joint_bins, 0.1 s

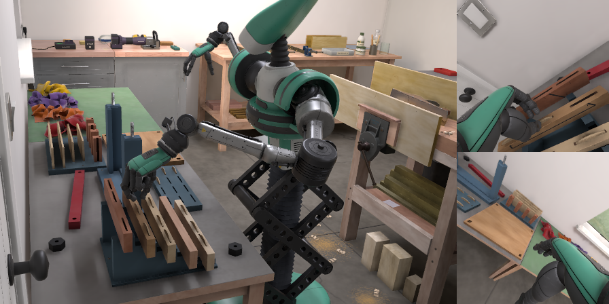R joints -32 42 105 114 91 -115 -25, 138 -574 302, 0 0 -100, 100 0 0, 96, tips 15 -12 123, 21 106 124, 4 106 125, -13 107 122, -28 104 102. L joints 59 64 -45 105 50 -68 40, 587 317 185, 11 0 -99, -99 -8 -11, 10, tips 15 -34 125, 23 -60 126, 6 -60 125, -10 -41 64, -22 -39 59. Torso joints 240. Base. Camera 793 1398 737, -36 -86 -36, -93 36 6

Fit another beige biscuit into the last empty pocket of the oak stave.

128 128 128 128 128 128 128 255 128 128 128 128 128 128 128 128 128 128 128 128 128 128 128 128 128 128 139 127 120 135 33 128 128 128 128 128 128 128 128 128 128 128 128 128 128 128 128 128 128 128
